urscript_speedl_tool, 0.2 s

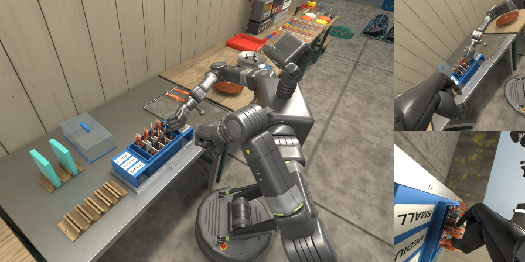R -91 747 816, -86 49 -15, 16 -2 -99, 17, tips 14 21 125, 16 60 125, 7 44 67, -10 41 60, -21 40 54. L 84 517 475, 0 100 0, 57 0 -82, 9, tips 15 -30 124, 16 -65 126, 6 -43 74, -10 -40 66, -21 -40 59. Base. Camera 1753, 5 68 73, 100 -7 0

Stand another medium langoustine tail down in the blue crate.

speedl(in_tool([0.001, 0.007, -0.002, 0.00, 0.00, 0.00]), a=5) # right
rq_move(213) # right
set_thumb([0.000, 0.000, 0.000]) # right
set_index([0.000, 0.000, 0.000]) # right
set_middle([0.000, 0.000, 0.000]) # right
set_ring([0.000, 0.000, 0.000]) # right
set_little([0.000, 0.000, 0.000]) # right
speedl(in_tool([0.000, 0.000, 0.000, 0.00, 0.00, 0.00]), a=5) # left
rq_move(230) # left
set_thumb([0.000, 0.000, 0.000]) # left
set_index([0.000, 0.000, 0.000]) # left
set_middle([0.000, 0.000, 0.000]) # left
set_ring([0.000, 0.000, 0.000]) # left
set_little([0.000, 0.000, 0.000]) # left
set_base([0.000, 0.000, 0.00])
